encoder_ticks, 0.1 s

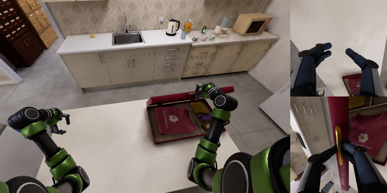R joints 31 9 124 38 -64 152, 596 -402 373, 60 4 -80, -79 -5 -61, 0, tips 0 -5 142, 12 3 146, -12 3 146. L joints 37 13 119 33 -104 142, 474 440 290, 0 0 -100, 95 -30 0, 35, tips 0 27 145, 12 -26 147, -12 -26 147. Torso joints 726. Base. Head -6 49. Camera 116 -11 929, 65 -6 -76, -10 -100 0
2401,2151,3461,2483,1319,3781,0,0,-5,142,12,3,146,-12,3,146,2471,2200,3403,2421,868,3662,35,0,27,145,12,-26,147,-12,-26,147,726,0,0,2048,1984,2603

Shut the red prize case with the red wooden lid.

2421,2115,3491,2510,1322,3761,0,0,4,138,12,-8,141,-12,-7,141,2474,2198,3404,2423,868,3660,36,0,27,145,12,-26,147,-12,-27,147,726,0,0,2048,1984,2603
